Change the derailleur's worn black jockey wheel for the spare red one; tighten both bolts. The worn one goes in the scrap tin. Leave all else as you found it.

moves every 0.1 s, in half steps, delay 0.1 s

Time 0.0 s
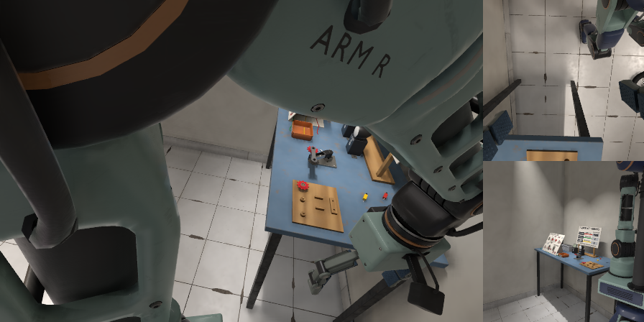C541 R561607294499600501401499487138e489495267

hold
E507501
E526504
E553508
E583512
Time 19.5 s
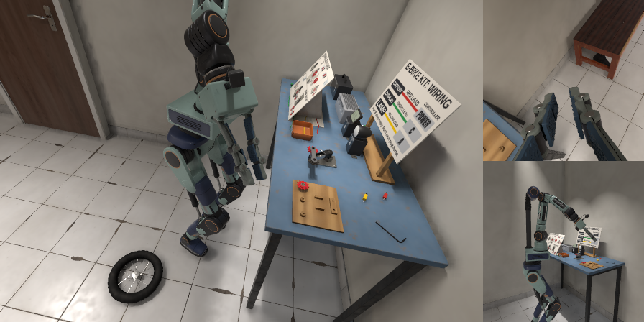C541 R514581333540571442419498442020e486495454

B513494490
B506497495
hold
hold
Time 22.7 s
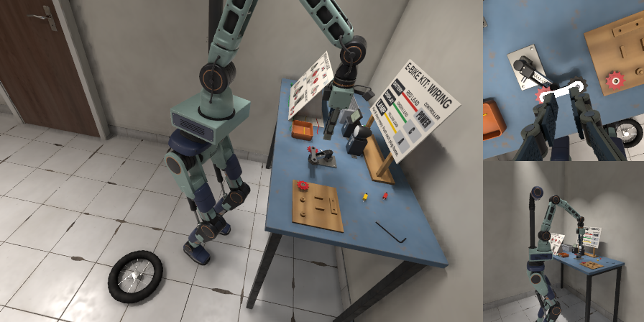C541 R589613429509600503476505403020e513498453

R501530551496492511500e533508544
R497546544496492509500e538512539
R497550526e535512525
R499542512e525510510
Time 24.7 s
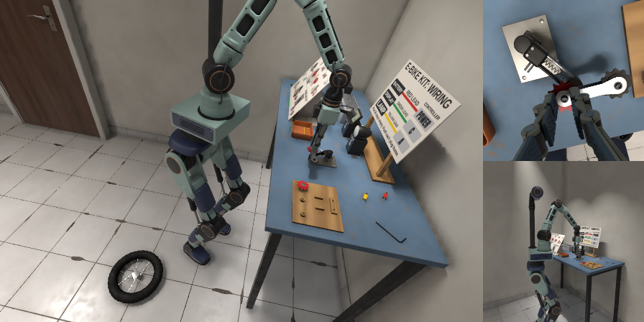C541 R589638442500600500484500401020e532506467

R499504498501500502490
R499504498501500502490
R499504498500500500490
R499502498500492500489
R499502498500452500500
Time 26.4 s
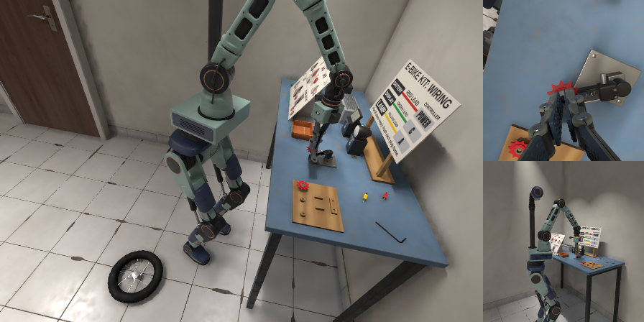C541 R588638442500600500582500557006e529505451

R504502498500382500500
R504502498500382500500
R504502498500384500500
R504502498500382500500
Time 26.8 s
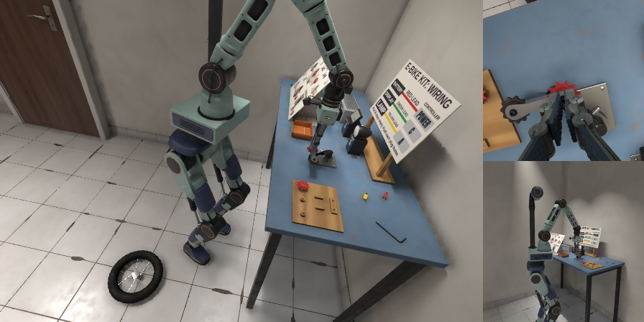C541 R588638442500600500508500600006e528505446

R504502500500382500500
R504502500500382500500
R504502500500382500500
R503502501500382500500
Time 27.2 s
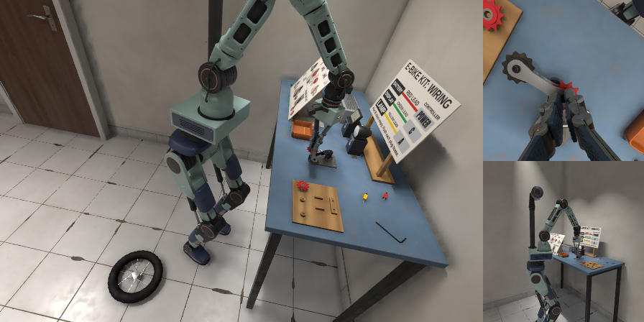C541 R588638442499600500428500569006e527506440

R503502501500384500500
R503502501500384500500
R503504501501382502500e496516453
R503504501501380502500
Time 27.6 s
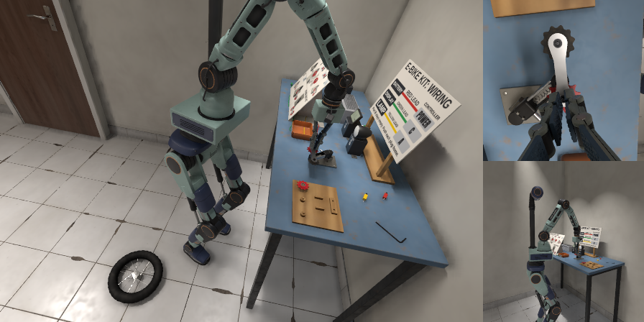C541 R588638442500600500401500489006e526508433

R501504502502382499500
R501504502502382499500
R501504502501388502500
R500504500501430502500
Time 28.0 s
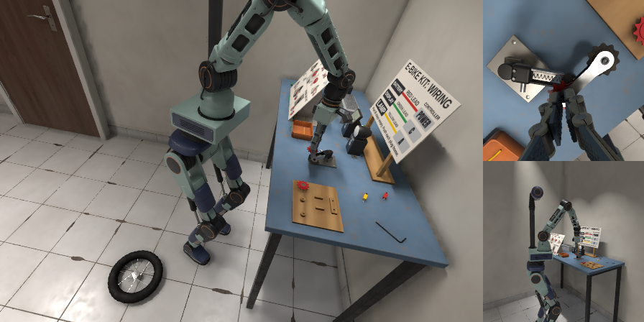C541 R588638442500600500446500416006e524511424

hold
R500504500
hold
R500504500500498500514
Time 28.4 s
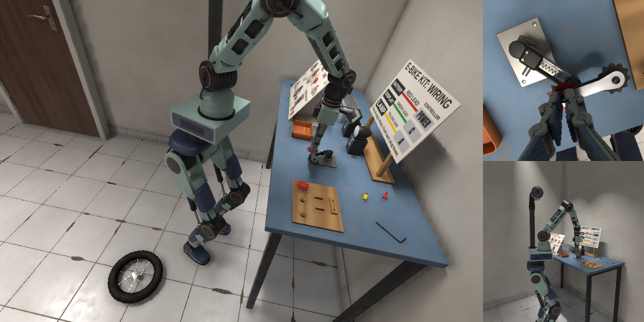C541 R588638442499600500474500404006e524513420

hold
R500504500500500500500
hold
R500500500500508500500
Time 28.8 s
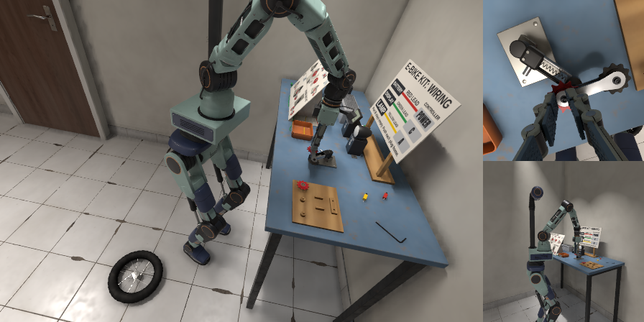C541 R588638442499600500474500403019e524513420

R499494498500548500500
R499486498500594500500
R500484500499612498500
R502488499499616498500
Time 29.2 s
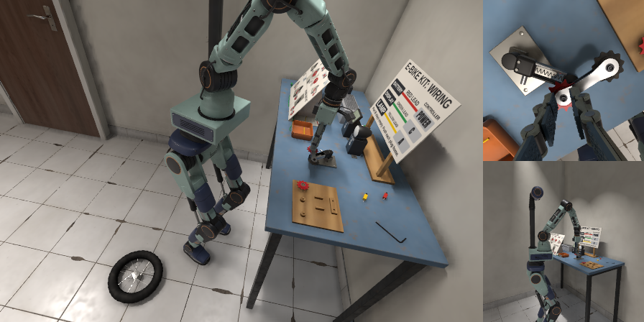C541 R588637442499600500442500419020e524511424

R500494496500616500500
R500498491500618500500
R498500487500616500500
R496500484500616500500
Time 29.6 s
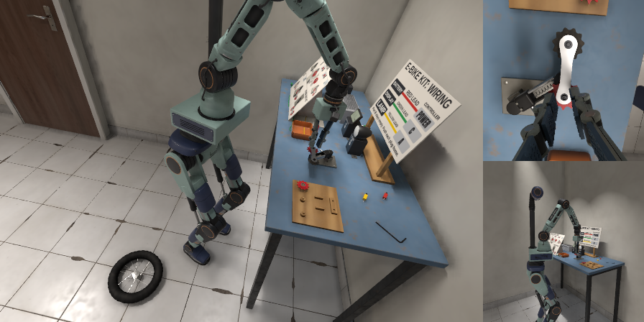C541 R588635441500600500400500494020e524507433

R497498481500614500500
R497500481500614500500
R496500479500616500500
R496500478500618500500
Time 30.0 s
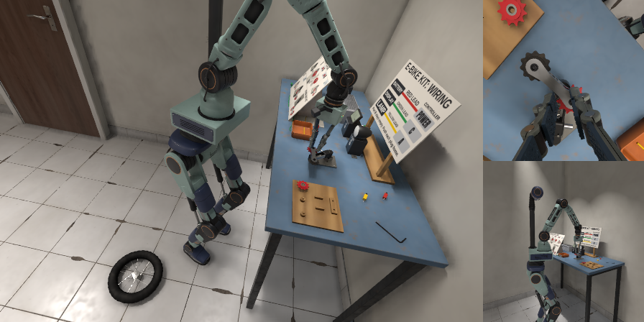C541 R588635437499600501431499573020e524505438

R495500476500616500500
R496500475498614501500
R496500475498614501500
R496500478499616498500
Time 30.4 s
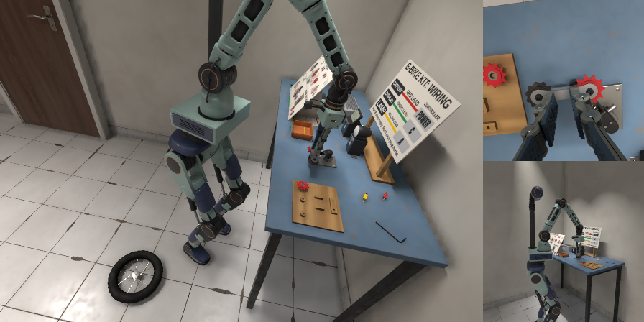C541 R587635432499600500513500599020e525505442

R496500478499618498500
R496500479500616500500
R497500481500616500500
R496502484498616501500
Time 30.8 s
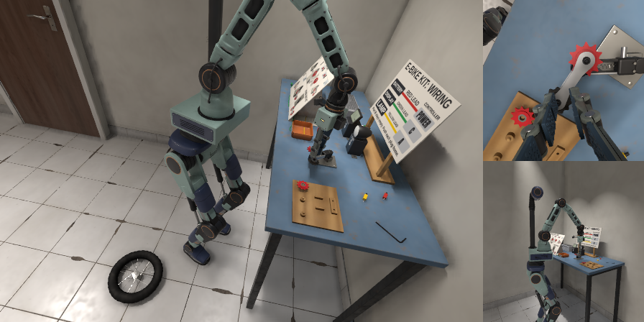C541 R586635427500600501585500553020e526505446

R496500488498616501500
R497500490499616498500
R499502494499616498500
R499504498500616500500
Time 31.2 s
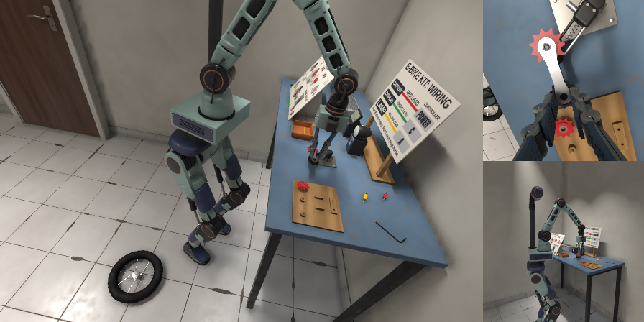C541 R586635424500600500595501468020e528505450

R500508500500616500500
R500512500497618499500e513506518
R500514500497618499500
R500512500500606500500
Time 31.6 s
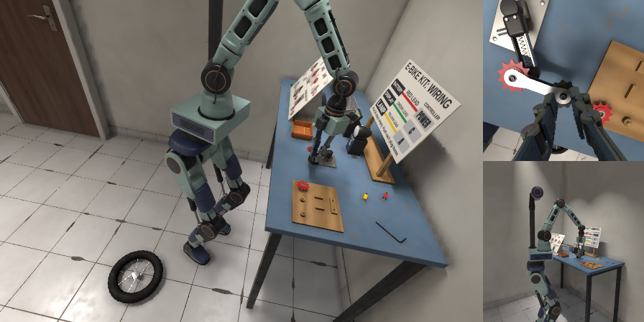C541 R585637424499600500535500406020e531506454

R500508500500568500500
hold
hold
R502502499500500500500
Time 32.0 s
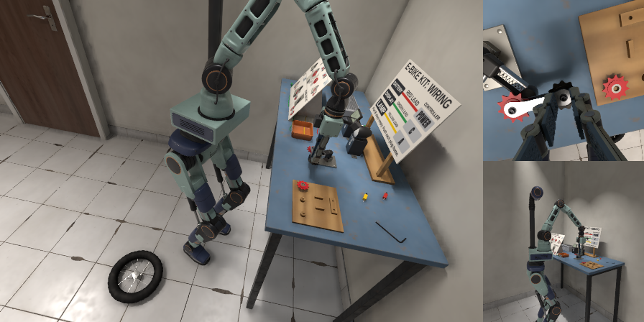C541 R585638424499600500484500401020e533507457

R502502499500500500480
hold
R504502498
hold
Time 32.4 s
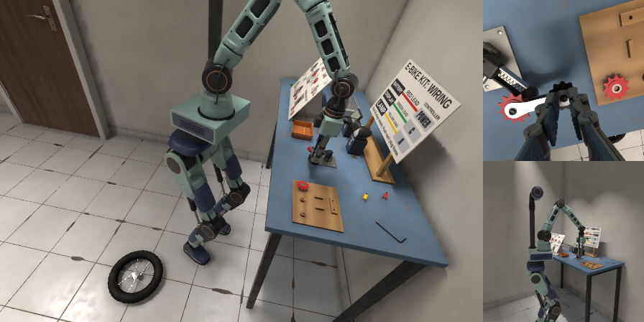C541 R586638424499600501484500401011e533507457

R502502499499490498500
R502502499500448500500
R502502499500404500500
R502502499500384500500
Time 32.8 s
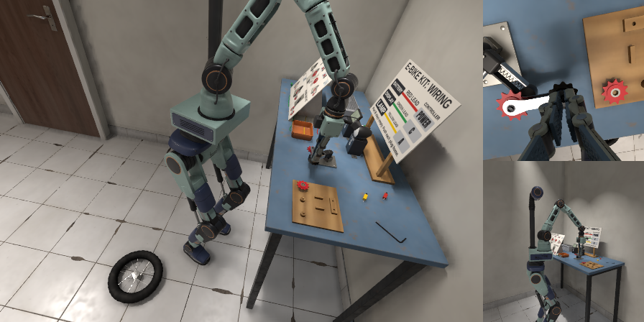C541 R586638424499600500499500400006e533507456

R502502499500380500500
R504502498500378500500
R504502498501380502500
R504502498501378502500
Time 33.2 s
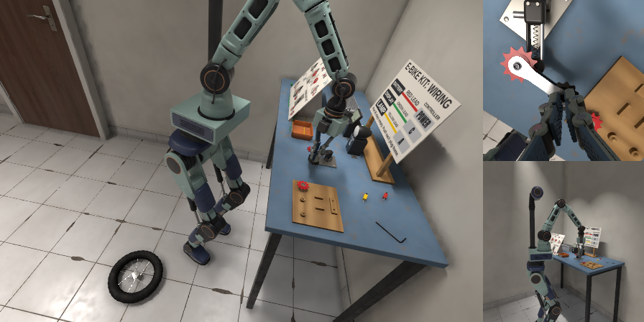C541 R585638424499600500576500435006e530506451

R503502496502380499500
R503502496502378499500
R504502498500380500500
R504502498500380500500
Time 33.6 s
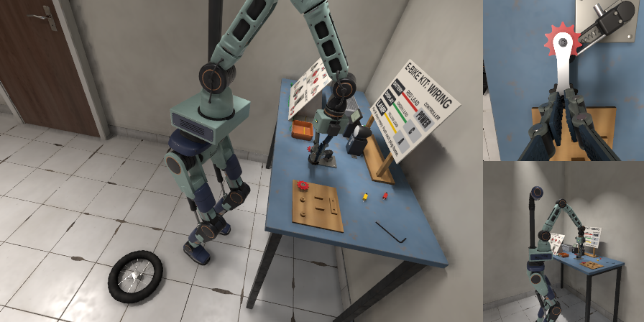C541 R585638424499600500598500520006e528506445

R505502497500378500500
R505502497500378500500
R505502497500378500500
R505502497500380500500
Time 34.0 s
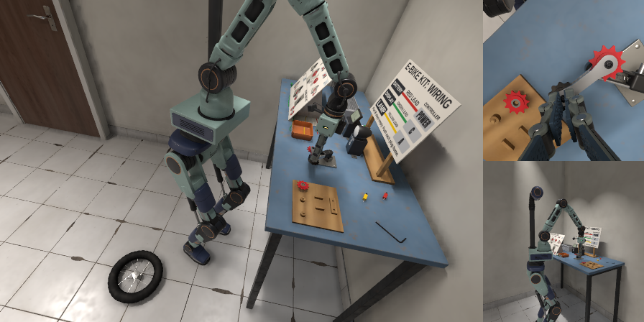C541 R585638424499600500546500589006e526506440

R505502497500380500500
R505502497500380500500e490506462
R506502499502378499500
R506502499502380499500
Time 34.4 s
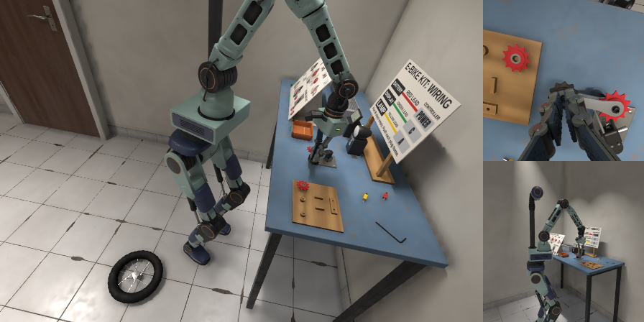C541 R585638424499600500459500591006e524507433

R504502500500380500500
R504502500500380500500
R504502500502378499500
R504502500502378499500
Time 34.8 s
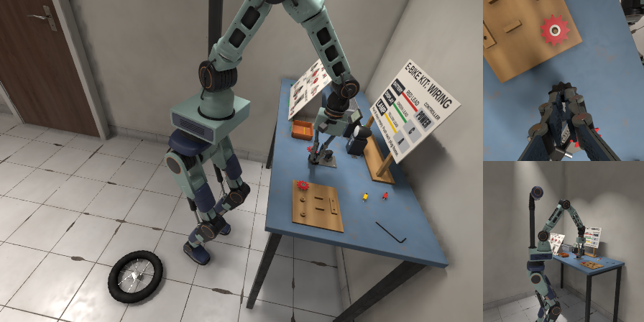C541 R585638424499600500403499526006e522509426

R504502500502380499500
R504502500502378499500
R504502500502378499500
R504502500502380499500
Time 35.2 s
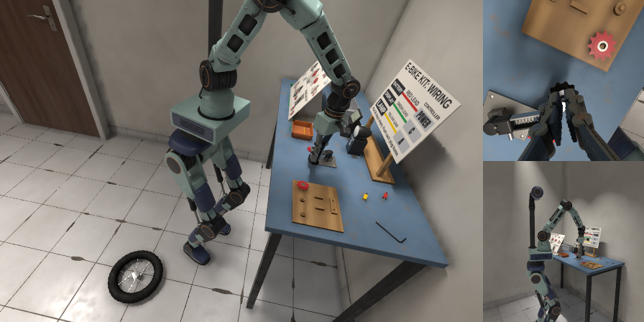C541 R585638424499600500420499440006e519512418

R504502500502388499500e487528451
R504502498502430499500
R504502498501472497500
R504502498499494498500
